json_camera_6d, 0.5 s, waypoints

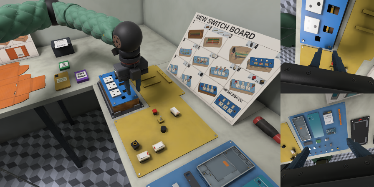R 266 153 191, 5 74 67, 42 59 -69, 110. L -27 -15 615, 5 74 67, 89 -33 30, 30. Base. Camera 489, -6 -74 -67
{"right": {"position": [0.266, 0.153, 0.191], "rotation": [0.905, -0.320, 0.282, 0.423, 0.592, -0.686], "gripper": 0.110}, "left": {"position": [-0.027, -0.015, 0.615], "rotation": [-0.446, -0.585, 0.678, 0.894, -0.334, 0.299], "gripper": 0.030}, "base": [0.000, 0.000, 0.000]}

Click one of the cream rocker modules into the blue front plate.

{"right": {"position": [0.266, 0.154, 0.190], "rotation": [0.904, -0.321, 0.281, 0.423, 0.592, -0.686], "gripper": 0.110}, "left": {"position": [0.107, 0.018, 0.580], "rotation": [-0.425, -0.593, 0.684, 0.903, -0.324, 0.281], "gripper": 0.030}, "base": [0.000, 0.000, 0.000]}
